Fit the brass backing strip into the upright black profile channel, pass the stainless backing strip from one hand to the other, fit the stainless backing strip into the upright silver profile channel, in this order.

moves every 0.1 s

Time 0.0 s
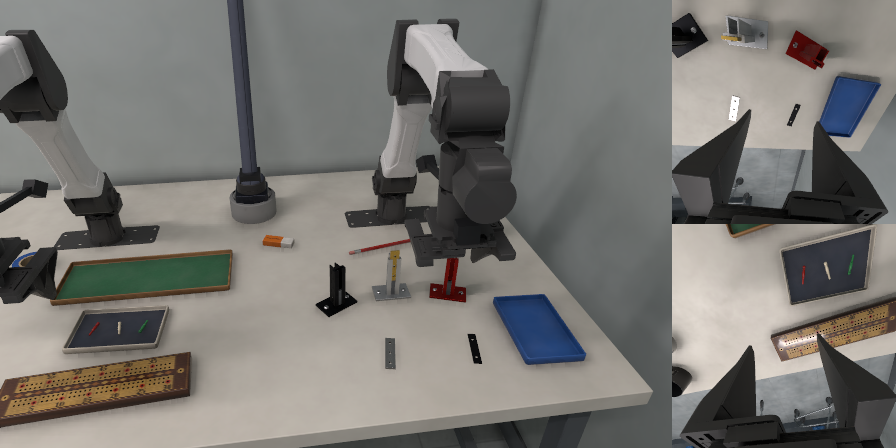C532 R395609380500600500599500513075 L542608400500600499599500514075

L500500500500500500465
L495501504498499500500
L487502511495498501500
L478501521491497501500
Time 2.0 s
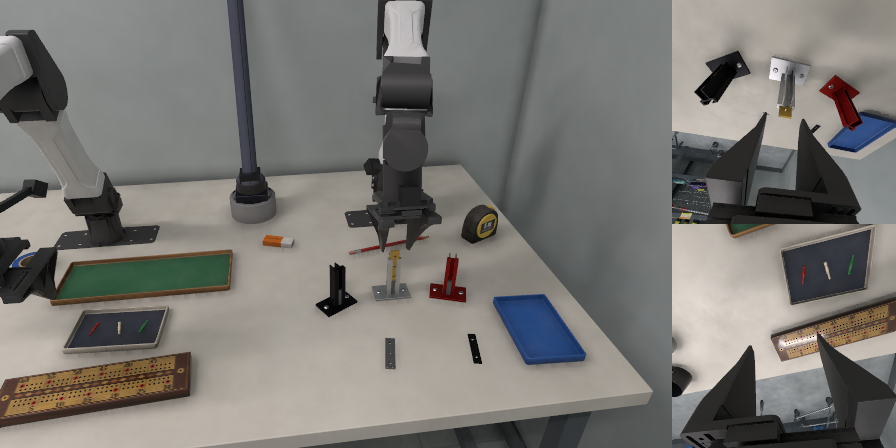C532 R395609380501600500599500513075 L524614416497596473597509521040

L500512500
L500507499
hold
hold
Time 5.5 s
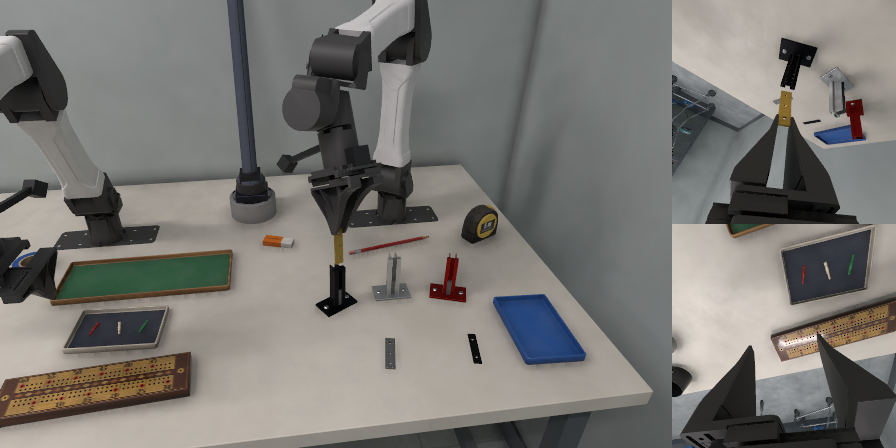C532 R395609380501600500599500513075 L502603412513590458575519564014

L500504495
L500505497
L500505498
L501505499
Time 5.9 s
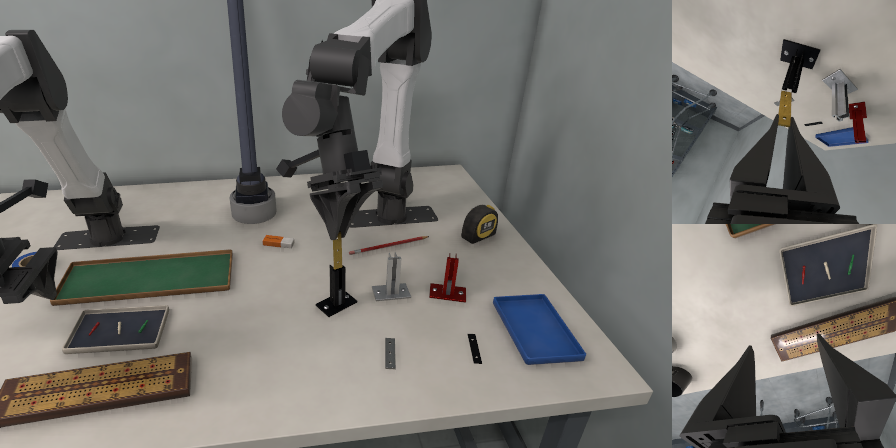C532 R395609380501600500599500513075 L501605411513589457575520563014

L502504503501500500500
L502503508502500499500
L502504512505501499500
L504504515506501498500
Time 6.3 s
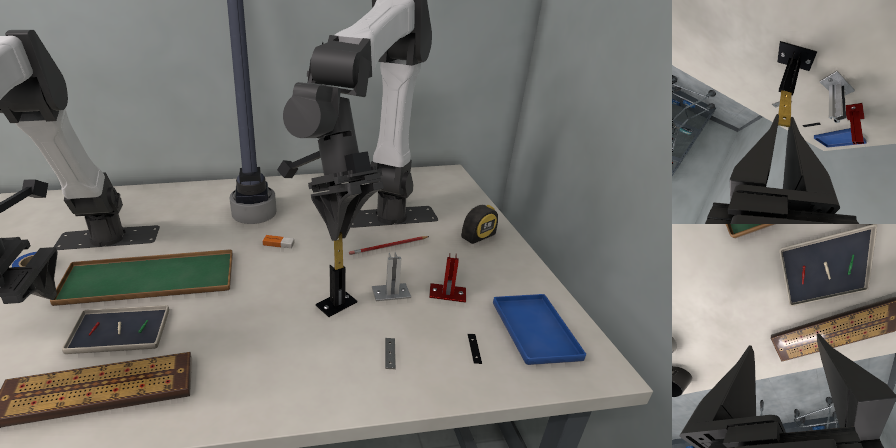C532 R395609380501600500599500513075 L502606412513590458575519563014

L504504515506501498500
L506504514507501497500
L506505509512501498500
L506506505517500500500
L505506506516501500500
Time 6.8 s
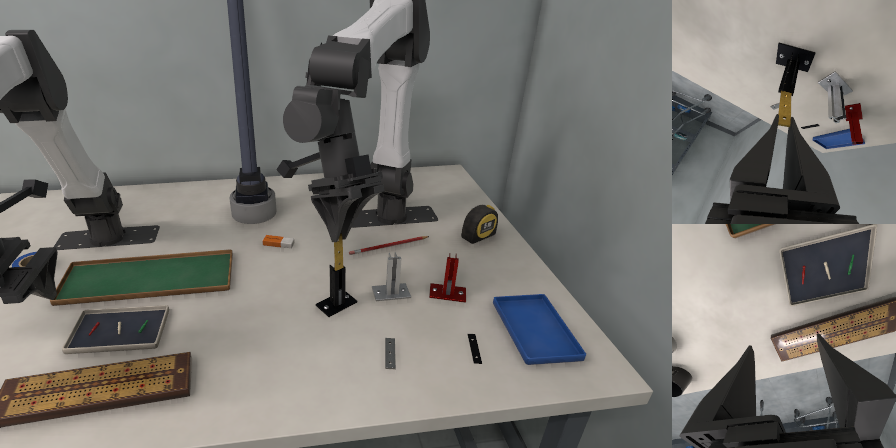C532 R395609380501600500599500513075 L502606411513593464574515565014

hold
L505503510
hold
L504503509
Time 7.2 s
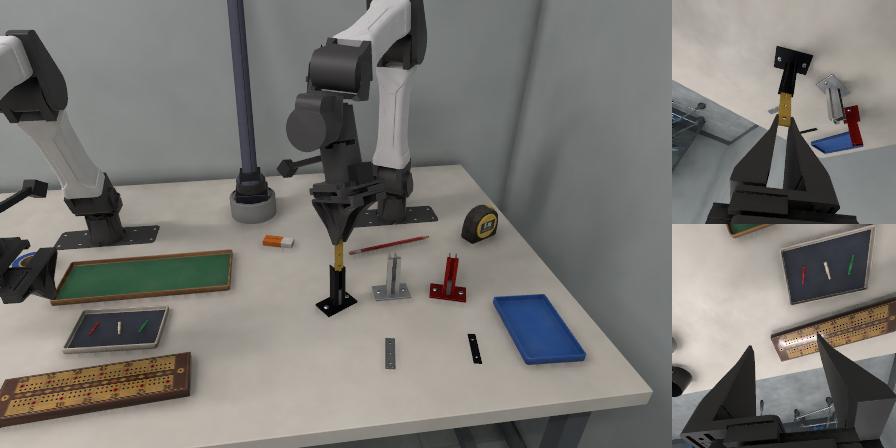C532 R395609380501600500599500513075 L502606411512594469574513566014

L502503502507501500500
L500504494509501503500
L499509490508501503500
L498514490
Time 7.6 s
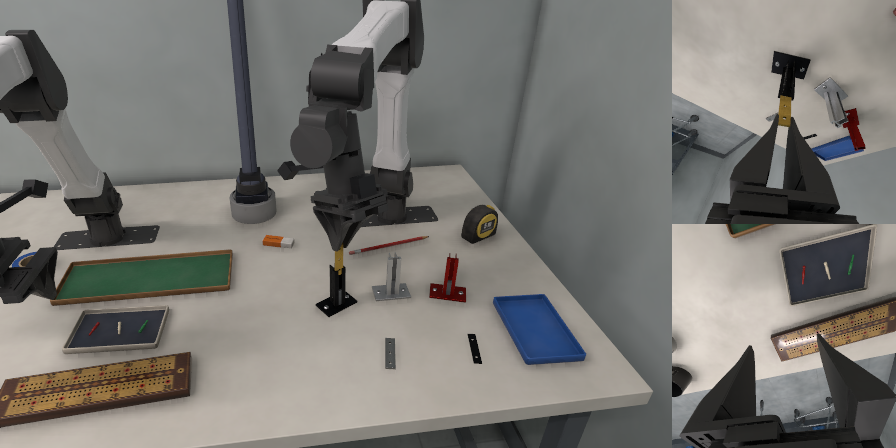C532 R395609380501600500599500513075 L502609409509597478574508567014

L499519493501500500500
L499521495500500500500
L500519498500500500500
L501514499500500500500
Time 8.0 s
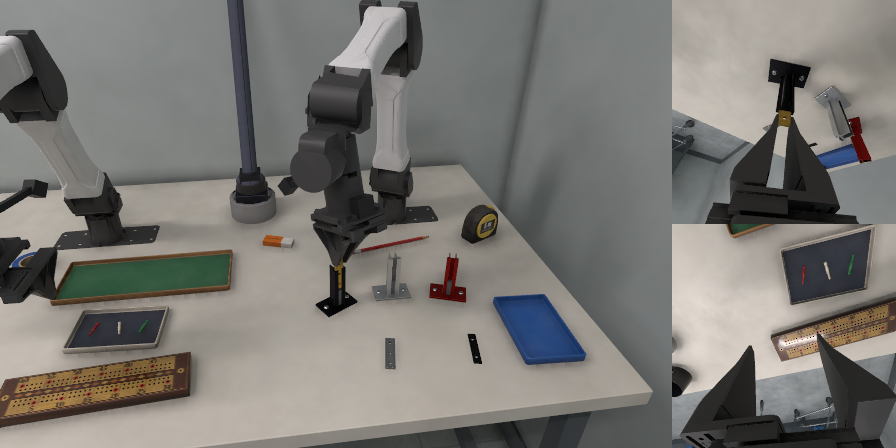C532 R395609380501600500599500513075 L502616409510598480574506567014

L501509500
L500505499500500500500
hold
L501504499
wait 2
R500500500500500500460 L500503499500500500526
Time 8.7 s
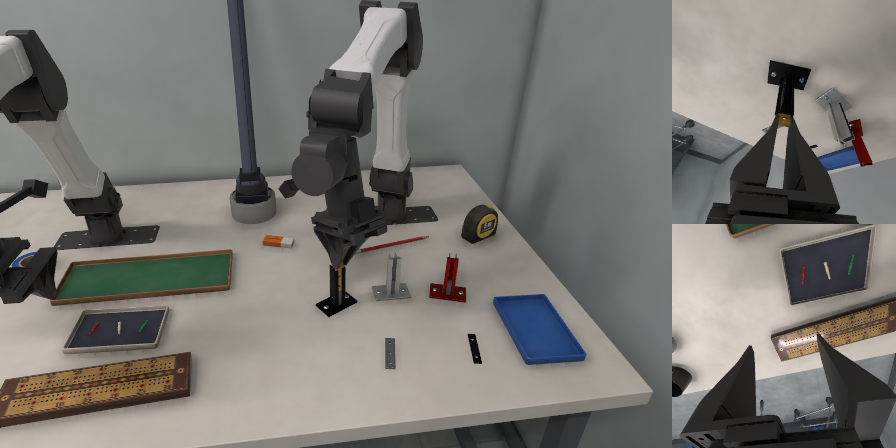C532 R395609380501600500599500513075 L502617409509598480574507567014

L500501500
hold
L500497500
L499486500
